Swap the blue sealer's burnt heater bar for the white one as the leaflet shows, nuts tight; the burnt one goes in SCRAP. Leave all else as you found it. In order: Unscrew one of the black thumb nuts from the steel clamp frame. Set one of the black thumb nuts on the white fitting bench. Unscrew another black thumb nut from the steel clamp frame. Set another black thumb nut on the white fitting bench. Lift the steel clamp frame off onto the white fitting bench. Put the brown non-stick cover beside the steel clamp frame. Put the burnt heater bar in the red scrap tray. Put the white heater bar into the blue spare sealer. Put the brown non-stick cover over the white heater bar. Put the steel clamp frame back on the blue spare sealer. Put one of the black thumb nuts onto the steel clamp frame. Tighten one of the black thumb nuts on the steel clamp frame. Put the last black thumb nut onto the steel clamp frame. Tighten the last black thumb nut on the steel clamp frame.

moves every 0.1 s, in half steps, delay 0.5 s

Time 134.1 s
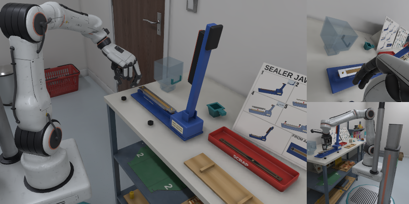C531 R467638535502600501596499471044t521534677i534599678m509599678r486557594l470556585e410545441

R500500498
hold
hold
R500510498t500502500
R500520498t500507499i500498500m500497500r500500498l500500499
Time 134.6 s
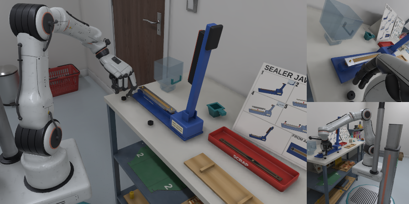C531 R463652536500600500593500463044t521534677i534599678m509599678r486557594l470556585e412547450

R500524498t500503500m500498500r500500499l500499500
R500522498t500504499l500500499
R500518498t501510498i500495499m500495499r500500497l500501497
R500510498t500498500i500499500m500499500r500500501l500500501
R500504498
R500500498
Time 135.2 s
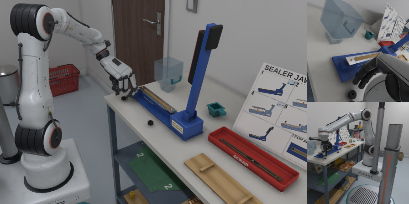C531 R463654536500600500593500463040t521537677i533598678m509598678r486557594l470556585e412547451

Rt500495501l501500500
hold
Rt500499501i500498500m500498500
Rt500506500i500493500m500492500
Rt500511500i500489500m500488500
